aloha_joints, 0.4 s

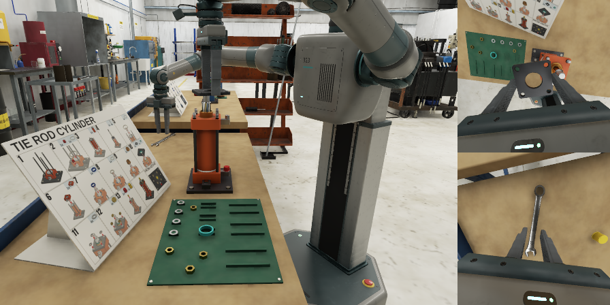R joints 109 82 -124 95 -89 74 -29, 483 -627 45, 0 0 -100, -66 76 0, 34. L joints 114 14 -92 95 -67 92 -112, 545 -20 320, 0 1 -100, -24 -97 -1, 92. Torso joints 637. Base. Camera 962 745 430, -50 -80 -33, -85 53 1
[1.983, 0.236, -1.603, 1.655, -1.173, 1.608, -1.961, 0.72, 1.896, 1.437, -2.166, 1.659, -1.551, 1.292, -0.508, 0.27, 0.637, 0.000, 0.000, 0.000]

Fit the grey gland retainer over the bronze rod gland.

[1.928, 0.090, -1.591, 1.625, -1.224, 1.566, -2.131, 0.64, 1.898, 1.437, -2.165, 1.662, -1.552, 1.294, -0.505, 0.27, 0.637, 0.000, 0.000, 0.000]
